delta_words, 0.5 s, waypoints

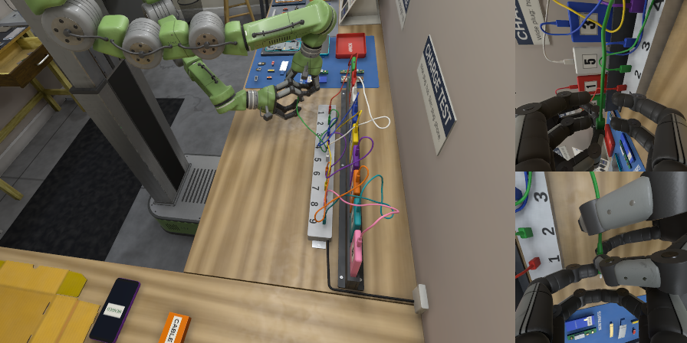R 53 643 830, -24 97 4, -95 -24 18, 2, tips 19 -9 130, 18 9 131, -18 5 128, -18 -5 129. L 58 637 778, 97 22 10, -23 97 3, 24, tips 18 20 131, 18 -20 131, -18 -20 131, -18 20 130. Base. Camera 756, -11 78 61, 99 14 0

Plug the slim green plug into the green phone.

R right 0 ccw 1 close 2t500521483i500468470m500472474r500528473 L up 1 tipaway 0 close 14t501493500i500508500m500508500r500492500 B500500500
